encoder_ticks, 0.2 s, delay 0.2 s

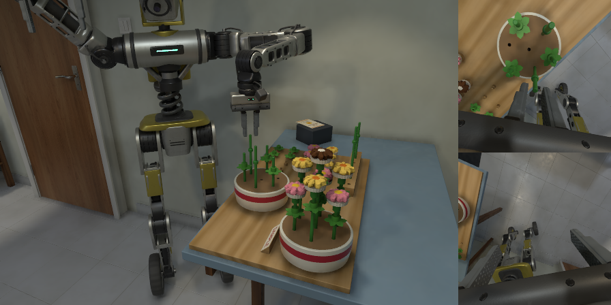R joints -25 141 52 81 -46 107 -148, 401 -268 552, 0 0 -100, 0 -100 0, 110. L joints 96 50 -100 104 -87 84 48, 442 216 230, 0 0 -100, -10 -99 0, 22. Torso joints 475. Base. Camera 1354 -16 572, -90 16 -40, 19 98 -4
1762,3650,2639,2967,1524,3270,360,110,3140,2612,915,3231,1053,3006,2595,22,475,0,0,2048

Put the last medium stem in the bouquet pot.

1762,3649,2639,2967,1524,3270,360,110,3172,2725,937,3258,1073,3058,2510,22,475,0,0,2048
